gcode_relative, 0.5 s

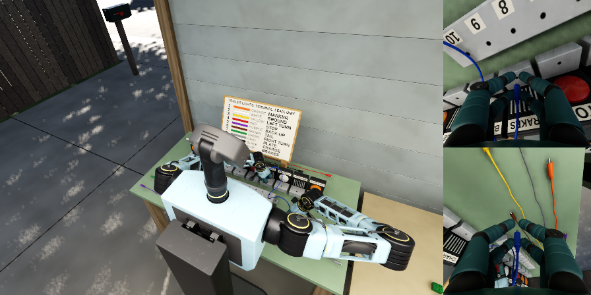R 367 -186 146, 12 28 -95, -90 43 1, 4, tips 19 -10 131, 19 10 131, -19 12 132, -19 -11 131. L 587 41 76, 31 -8 -95, 40 91 6, 4, tips 19 10 131, 19 -10 131, -19 -11 132, -19 12 132. Base. Camera -294 -269 1154, 62 42 -66, 49 -87 -9

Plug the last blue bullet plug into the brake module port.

T1 G91 G1 X0.1 Y1.0 Z-0.3 A0.2 B-0.1 C0.1 S3.7
T1 M100 (middle) 0.0 -2.1 -1.1
T1 M100 (ring) 0.0 1.0 -1.0
T2 G91 G1 X-0.3 Y0.6 Z-2.3 A0.0 B0.0 C0.0 S4.0
T2 M100 (middle) 0.0 1.1 -1.0
T2 M100 (ring) 0.0 -2.0 -1.0
